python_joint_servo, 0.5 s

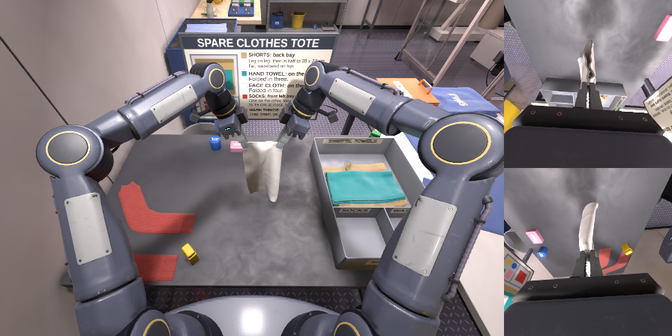R joints 5 41 30 68 -18 75 -67, 564 -87 317, 0 37 -93, -100 0 0, 7. L joints 10 54 58 65 -43 81 -49, 565 24 318, 0 -37 -93, 100 0 0, 4. Torso joints 573. Base. Head 0 49. Camera 53 0 784, 66 0 -75, 0 -100 0
right.servo_j([0.093, 0.721, 0.528, 1.179, -0.322, 1.317, -1.173])
right.gripper.move(0.007)
left.servo_j([0.169, 0.941, 1.019, 1.131, -0.743, 1.417, -0.855])
left.gripper.move(0.004)
torso.move(0.573)
base.move(0.000, 0.000, 0.000)
head.move(0.001, 0.850)

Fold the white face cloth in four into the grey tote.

right.servo_j([0.082, 0.647, 0.536, 1.099, -0.303, 1.469, -1.180])
right.gripper.move(0.005)
left.servo_j([0.051, 0.895, 1.012, 1.024, -0.716, 1.531, -0.814])
left.gripper.move(0.000)
head.move(0.002, 0.848)
